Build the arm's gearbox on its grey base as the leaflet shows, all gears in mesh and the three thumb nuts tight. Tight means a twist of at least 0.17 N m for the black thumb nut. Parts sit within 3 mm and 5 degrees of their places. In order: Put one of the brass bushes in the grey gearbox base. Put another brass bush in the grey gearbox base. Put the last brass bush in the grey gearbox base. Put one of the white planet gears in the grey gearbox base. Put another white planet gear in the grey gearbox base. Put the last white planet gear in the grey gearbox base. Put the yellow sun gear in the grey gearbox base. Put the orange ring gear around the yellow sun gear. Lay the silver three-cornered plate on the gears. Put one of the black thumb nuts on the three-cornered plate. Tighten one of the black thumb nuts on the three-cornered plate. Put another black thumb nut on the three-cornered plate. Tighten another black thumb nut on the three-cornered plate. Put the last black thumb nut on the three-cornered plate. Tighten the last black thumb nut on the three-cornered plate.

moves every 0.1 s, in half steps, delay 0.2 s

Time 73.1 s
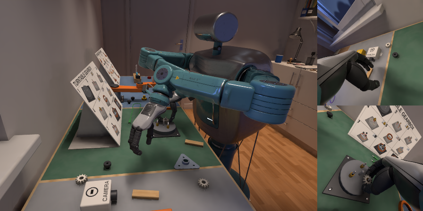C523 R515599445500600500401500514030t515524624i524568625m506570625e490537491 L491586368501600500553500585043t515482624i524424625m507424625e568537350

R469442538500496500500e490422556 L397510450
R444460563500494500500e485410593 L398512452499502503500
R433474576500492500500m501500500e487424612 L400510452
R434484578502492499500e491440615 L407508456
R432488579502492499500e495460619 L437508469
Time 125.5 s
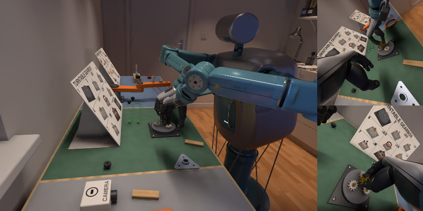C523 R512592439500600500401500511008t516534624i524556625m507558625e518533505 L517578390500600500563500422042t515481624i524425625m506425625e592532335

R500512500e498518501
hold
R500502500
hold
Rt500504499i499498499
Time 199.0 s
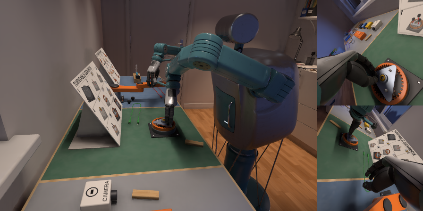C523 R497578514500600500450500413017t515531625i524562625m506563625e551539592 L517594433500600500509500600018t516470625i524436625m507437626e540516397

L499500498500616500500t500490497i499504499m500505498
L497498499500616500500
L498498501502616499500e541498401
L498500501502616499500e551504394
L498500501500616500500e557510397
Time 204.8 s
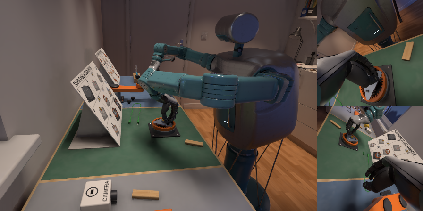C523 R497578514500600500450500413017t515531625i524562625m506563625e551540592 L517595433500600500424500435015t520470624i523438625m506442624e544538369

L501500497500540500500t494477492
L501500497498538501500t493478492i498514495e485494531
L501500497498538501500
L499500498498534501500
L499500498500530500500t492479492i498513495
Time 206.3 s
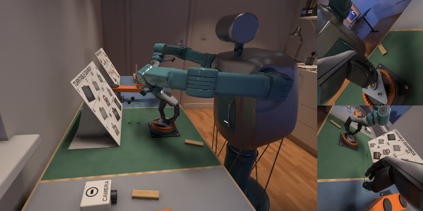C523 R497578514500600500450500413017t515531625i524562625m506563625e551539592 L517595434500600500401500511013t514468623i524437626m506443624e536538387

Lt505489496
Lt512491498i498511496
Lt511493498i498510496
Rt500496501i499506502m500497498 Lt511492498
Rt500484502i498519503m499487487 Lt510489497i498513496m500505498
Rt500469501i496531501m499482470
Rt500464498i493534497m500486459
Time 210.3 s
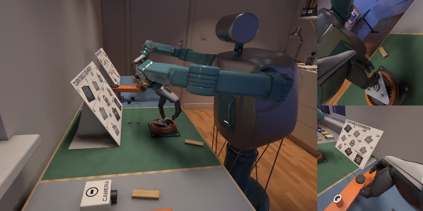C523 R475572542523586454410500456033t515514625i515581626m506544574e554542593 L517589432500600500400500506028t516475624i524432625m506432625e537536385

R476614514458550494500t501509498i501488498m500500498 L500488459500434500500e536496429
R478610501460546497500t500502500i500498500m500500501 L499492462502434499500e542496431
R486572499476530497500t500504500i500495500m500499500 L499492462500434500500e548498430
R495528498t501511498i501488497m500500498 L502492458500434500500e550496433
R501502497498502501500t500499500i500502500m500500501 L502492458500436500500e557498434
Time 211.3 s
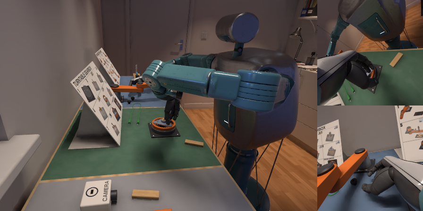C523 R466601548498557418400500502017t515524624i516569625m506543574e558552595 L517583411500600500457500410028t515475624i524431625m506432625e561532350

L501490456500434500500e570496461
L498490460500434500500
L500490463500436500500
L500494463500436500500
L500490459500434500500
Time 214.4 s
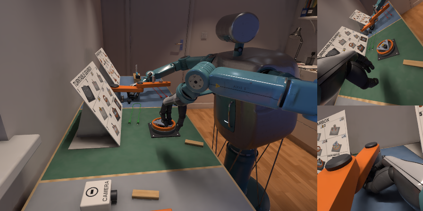C523 R465606532498557418400500503010t515530625i516566625m506543574e555557593 L517578390500600500563500423028t515475624i524431625m506432625e593532335

Rt500506498i500494498m500500497
Rt500507498i500493498
Rt501508498i501493498m500500497
R504492507m500500497e506504503
R507486517m500500497
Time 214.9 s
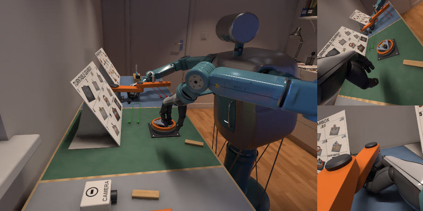C523 R465606532498557418400500503008t515531624i515565625m506543572e555557593 L517578390500600500563500423028t515475624i524431625m506432625e593532335

R510488531m500500497
R512492542
R513496548m500500497
R514496550
R514496550m500500497
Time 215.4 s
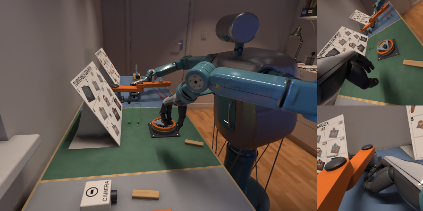C523 R467604539498557418400500503008t515531624i516565625m506544568e558556594 L517578390500600500563500423028t515475624i524431625m506432625e593532335

R516496549
R516496549m500501498
R514496545
R511504535
R506512519
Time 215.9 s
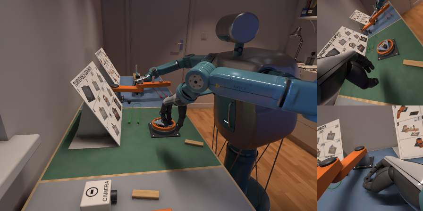C523 R471603552498557418400500503008t515531624i516565625m506544564e563554597 L517578390500600500563500423028t515475624i524431625m506432625e593532335

R502518508
R501518502
R500510500
R500504500
hold
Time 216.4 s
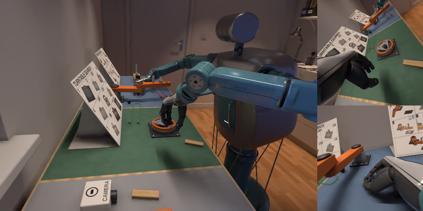C523 R472606556498557418400500503009t515531624i516565625m506545564e564554597 L517578390500600500563500423028t515475624i524431625m506432625e593532335

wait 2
Rt500504499i500497499
Rt501500500i500499500
Rt500499500i500501500
Rt500498500i500501500
Rt500498500i500502500
Rt500498500i500502500
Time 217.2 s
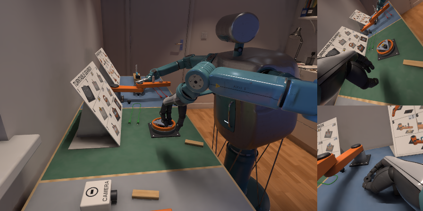C523 R472606556498557418400500503010t516530624i515566625m506545564e564555597 L517578390500600500563500423028t515475624i524431625m506432625e593532335

Rt500497500m500500501
Rt500496500m500499505
Rm500499507
Rm500499507
Rm500500505
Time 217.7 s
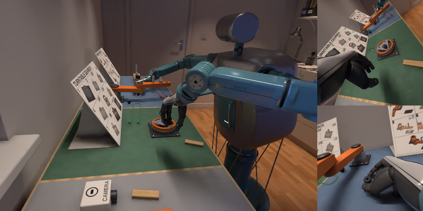C523 R472606556498557418400500503015t515525624i515569625m506544567e564555597 L517578390500600500563500423028t515475624i524431625m506432625e593532335

Rm500500502
Rm500500502
R500494500
R500468500
R500438500
R500424500503498501500
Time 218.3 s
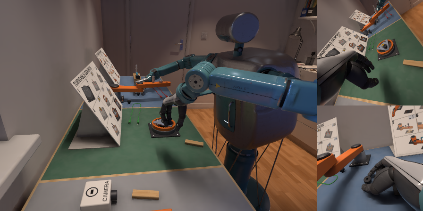C523 R472606556498557418400500503016t515524624i516569625m506543573e564554597 L517578390500600500563500423028t515475624i524431625m506432625e593532335

R500426500505494502500
R498448497523482503500
R496472493541468507500
R493486492551460509500
R494490494551458510500
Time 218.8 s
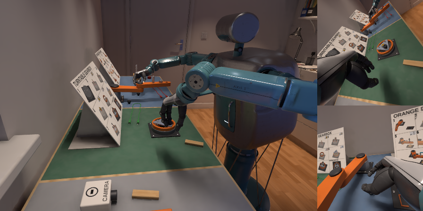C523 R472589556503566425400498494016t515524624i516569625m506543574e564550598 L517578390500600500563500423028t515475624i524431625m506432625e593532335

R499490494551458513500
R500490491548458517500
R500492491548458521500e479488491
R502494492546458525500e488488495
R502492492545458528500
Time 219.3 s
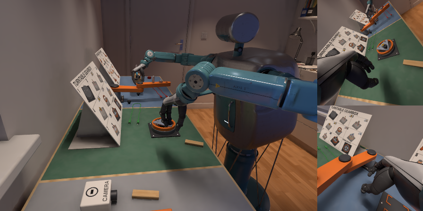C523 R472588555514593466410497456016t515524624i516569625m506543574e556550594 L517578390500600500563500423028t515475624i524431625m506432625e593532335

R502494492541462525500
R502496495528476517500
hold
hold
Ri500501500
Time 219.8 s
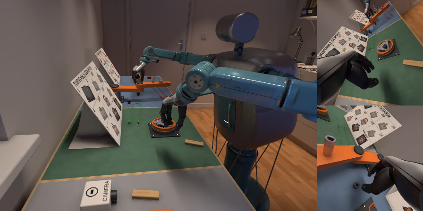C523 R472587555500600500427500431016t515524624i516569625m506543574e555549594 L517578390500600500563500423028t515475624i524431625m506432625e593532335

Rt500496501i500506502m500500505
Rt500485502i501516502m499505522
Rt500474501i503526501m498527543
Rt500471498i506527498m498549544
Rt500477497i506518498m499556527
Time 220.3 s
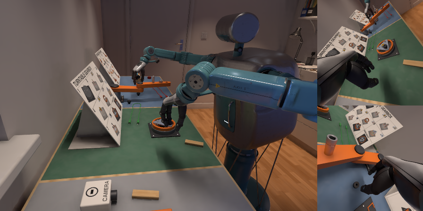C523 R472587555500600500427500431041t515511626i516585628m505548598e555549594 L517578390500600500563500423028t515475624i524431625m506432625e593532335

Ri505511497m502535508
Rm502519500
hold
Ri501503499
hold
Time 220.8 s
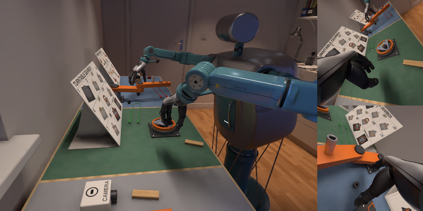C523 R472587555500600500427500431096t515488623i523603625m506604625e555549594 L517578390500600500563500423028t515475624i524431625m506432625e593532335

hold
R500504500t500505501i500499500m500499500
R500506500t500512501i500493500m500493500
Rt500516501i500489500m500488500
Rt500514500i500491499m500488500
Rt500513500i500491499m500488500
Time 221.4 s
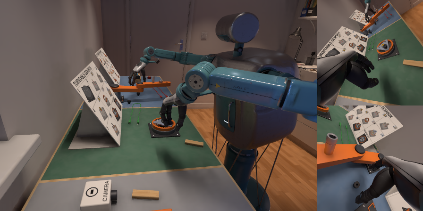C523 R472587555500600500427500431089t515496624i523598626m506602625e555549594 L517578390500600500563500423028t515475624i524431625m506432625e593532335

Rt500513500i500488500m500488500
Rt500514500i500487500m501488500
Rt500512500i500487500m501488500
Rt500509500i500488500m500488500
Rt500501500i500495500m500489500
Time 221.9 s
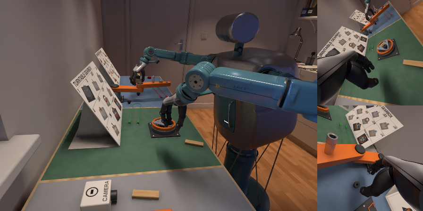C523 R472587555500600500427500431049t515517624i523580625m506582625e555549594 L517578390500600500563500423028t515475624i524431625m506432625e593532335

Rt500502500i500496500m500495500
Rt500499500i500499500m500500499
R500502500t500505499i500497500m500499499
R500512500t500501500m500498500
R500522500t500502500i500499500m500499500
R500526500t500505500i500498500m500497500
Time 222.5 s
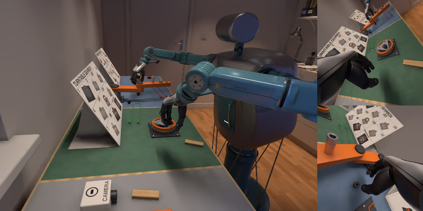C523 R472588555500600500427500431031t515524624i523570625m507571625e555549594 L517578390500600500563500423028t515475624i524431625m506432625e593532335

R499524498t500501500i500499500m500500501
R499524498t500504499i500497500m500498500
R499524498498498501500t500497500i500501500m500500501
R500526500
R500526500m500501500
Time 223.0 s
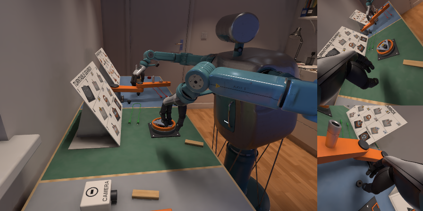C523 R472594555500600500427500431026t515527624i523568625m507569625e555550594 L517578390500600500563500423028t515475624i524431625m506432625e593532335

R498524501
R500526500
R500524500
R500524500
R500524500
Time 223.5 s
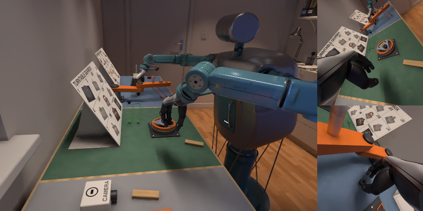C523 R471600555500600499428499431030t515524624i523569625m507570625e555552594 L517578390500600500563500423028t515475624i524431625m506432625e593532335

R500520500
R500510500
R500504500
hold
hold
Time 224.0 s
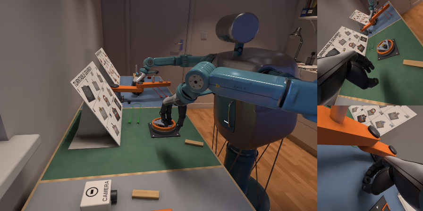C523 R471605555500600499428499431030t515524624i523569625m507570625e555553594 L517578390500600500563500423028t515475624i524431625m506432625e593532335

Rm500499500
Rt500504500i500496500m500495500
hold
Rt500504500i500496500m500495500
Rt500503500i500495500m500495500
Rt500503500m500495500
Rt500499500i500495500m500495500
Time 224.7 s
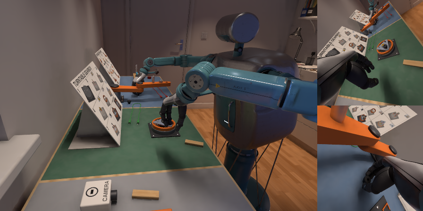C523 R471606555500600500428499431022t515528624i523565625m507565625e555553594 L517578390500600500563500423028t515475624i524431625m506432625e593532335

Rt500502499i500499499m500499499
Rt500507498i500498499m500498498
Rt501512497i500498499m500498498
Ri499497499m500497499
R500486500i499496499m499496499
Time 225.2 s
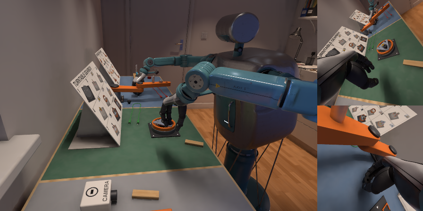C523 R471606555500600500428499431019t515528624i524562625m507561625e555553594 L517578390500600500563500423028t515475624i524431625m506432625e593532335

R500466500m499495498
R499440498500498500500t500508498i499495499
R501422497500494500500
R500406488500482500500
R502396478500464500500e465478483
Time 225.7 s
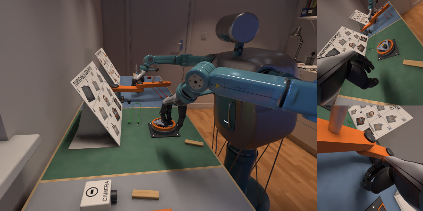C523 R471599555500600500428499430017t516530624i524563625m506561625e555552594 L517578390500600500563500423028t515475624i524431625m506432625e593532335

R507396459502454499500
R514404442502452499500
R518426421499450498500
R524452407499450498500
R527478396500450500500
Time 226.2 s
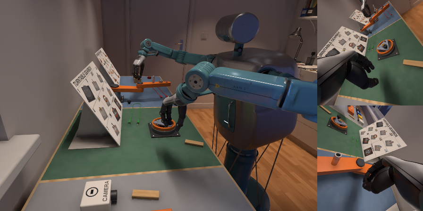C523 R473573547500600500453500412017t516530624i523562625m506561625e546547589 L517578390500600500563500423028t515475624i524431625m506432625e593532335

R528498390500448500500
R527512389500448500500e452506451
R526520390499446498500e450506443
R526520390500446500500e447506433
R525520388500446500500e447508424
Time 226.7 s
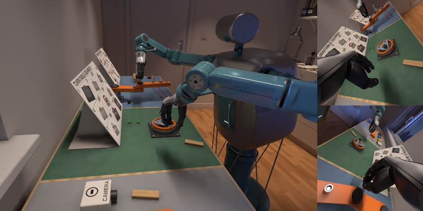C523 R480568520500600500498500400017t516530624i523562625m506561625e533547577 L517578390500600500563500423028t515475624i524431625m506432625e593532335

R526520390500446500500
R524518391499446498500
R523518389500448500500
R523518389498448501500
R523518389498448501500e473494385
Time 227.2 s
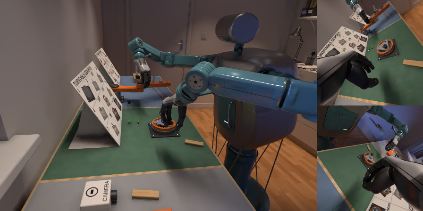C523 R487573491500600500546500411017t516530624i523562625m506561625e520549556 L517578390500600500563500423028t515475624i524431625m506432625e592532335

R523516389500448500500e482488377
R518512417501462502500
R510508460500482500500
R502500495
hold
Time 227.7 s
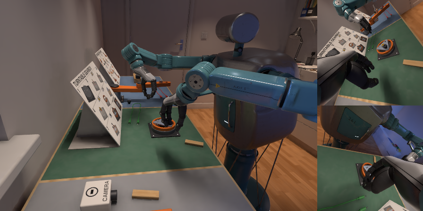C523 R493578462500600500581500441017t516530624i523562625m506561625e514548526 L517578390500600500563500423028t515475624i524431625m506432625e593532335

hold
Rt499508498i500495498m500496499 B500499502
B499495510
B498487524
B496479539
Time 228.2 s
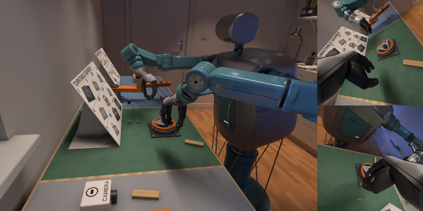C523 R493577462500600500581499441017t515530624i524562625m506561625e513548525 L518578390500600500564500423028t515475624i524431625m506432625e594532335

B495471553
B494466563
B494463568
B494463570
B494464568
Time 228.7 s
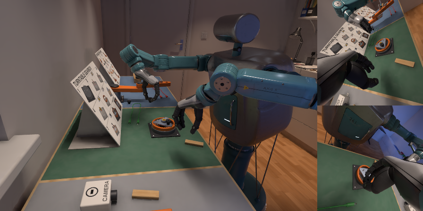C523 R497577451501600500590499457017t514530624i524562625m506561625e504548516 L534578385500600500577500436028t515475624i524431625m506432625e622532346

B494467561
B495473551
B497480539
B498488523
B499496508
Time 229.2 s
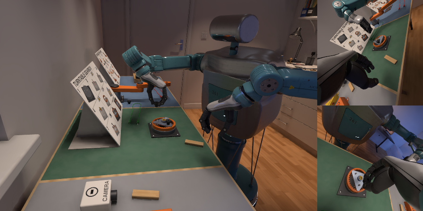C523 R504577440501600500597499477017t514530624i524562625m506561625e498548507 L554578383500600500589500454028t515475624i524431625m506432625e645532362

hold
hold
Rt501509498
hold
hold
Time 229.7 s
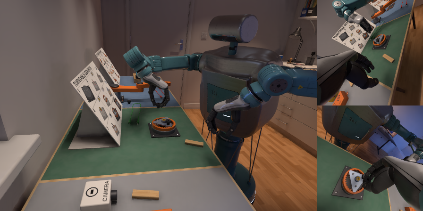C523 R505577438501600500598499481017t514530624i524562625m506561625e497548504 L558578383500600500590500457028t515475624i524431625m506432625e650532365

R500520500
R501542497
R501554497
R501550497
R502542499501500502500
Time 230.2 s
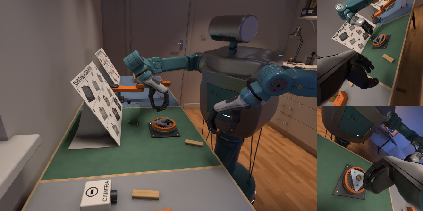C523 R505584438501600500598499481017t515530624i524562625m506561625e497552505 L558578383500600500590500457028t515475624i524431625m506432625e650532365

R502532499
R500524500
R500516500
R500508500
R500504500
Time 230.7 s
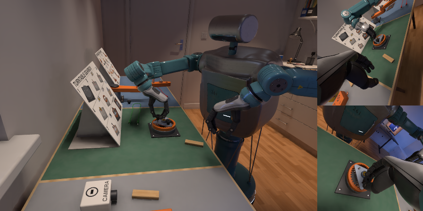C523 R505592437500600500598500481017t515530624i524562625m506561625e497555505 L558578383500600500590500457028t515475624i524431625m506432625e650532365

Rt502509498i498495499
hold
hold
R500504500
R500508500
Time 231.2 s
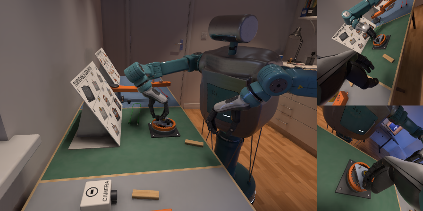C523 R505593437500600500598500481017t516530624i523562625m506561625e497556505 L558578383500600500590500457028t515475624i524431625m506432625e650532365

hold
hold
R501502502
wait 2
R499500503500504500500t501512497
R499500503500514500500i500495498m500496498
R499502503500552500500e480508555
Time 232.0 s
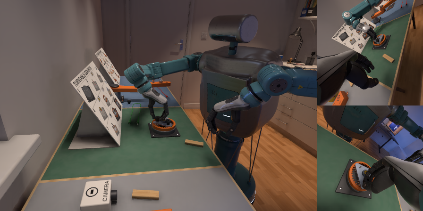C523 R505594437500600500598500481017t516529624i523561625m506561625e497557505 L558578383500600500590500457028t515475624i524431625m506432625e650532365

R499502503500592500500
R499502503500614500500
R499502503500618500500m500494498
R499500503499612498500
R499500503497606499500
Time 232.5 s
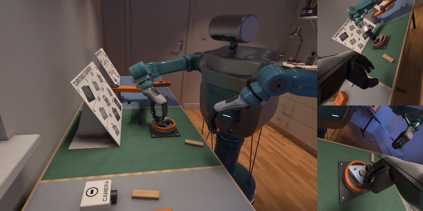C523 R505594437499600501573501432016t514530624i524562625m506562625e492559520 L558578383500600500590500457028t515475624i524431625m506432625e650532365

R501502502497604499500
R501502502498606501500
R501500502500610500500
R501500502500614500500
R501500502498618501500
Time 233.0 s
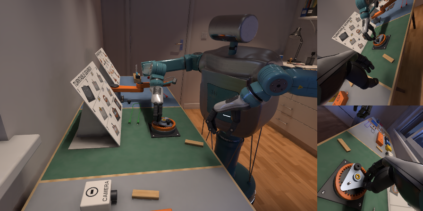C523 R505594437500600501485501401016t515531624i524562625m506562625e490558531 L558578383500600500590500457028t515475624i524431625m506432625e650532365

R501500502498620501500e520498409
R501500502500618500500e522460401
R500500500501618502500e527424400
R500500500501618502500e536408404
R501500502501618502500e547410412
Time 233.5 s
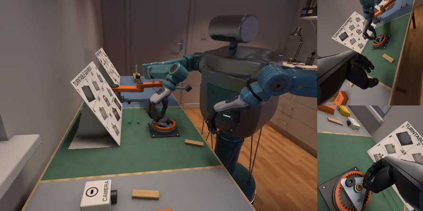C523 R505594438501600500407501463016t515531624i524563625m506562625e494556512 L558578383500600500590500457028t515475624i524431625m506432625e650532365

R499500503503618501500e555420421
R498500501503618501500e560434430
R498498501501592502500
R500498500498546501500
hold
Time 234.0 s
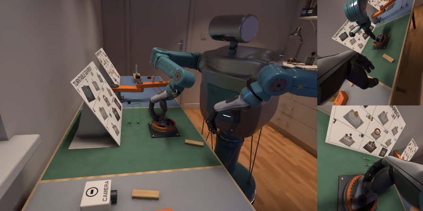C523 R505594438501600501423500563016t516530624i524562625m506561625e507534490 L558578383500600500590500457028t515475624i524431625m506432625e650532365

R501500502500502500500
hold
hold
R498500501500494500500t500509498i499496499m500497499e499492503
R500498500500484500500t500503500i500499500m500499500e500478504
